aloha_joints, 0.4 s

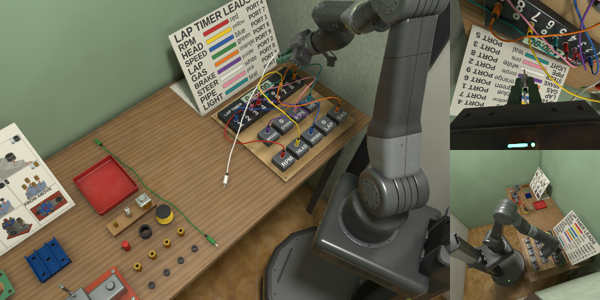R joints 49 37 87 56 38 -103, 489 -378 180, 69 -2 -72, -16 97 -17, 11. Torso joints 497. Base. Camera 235 557 1042, 24 -50 -83, -89 -45 1
[0.856, 0.652, 1.511, 0.980, 0.660, -1.796, 0.10, 0.497, 0.000, 0.000, 0.000]

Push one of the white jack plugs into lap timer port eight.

[0.974, 0.806, 1.487, 1.099, 0.668, -1.820, 0.00, 0.497, 0.000, 0.000, 0.000]
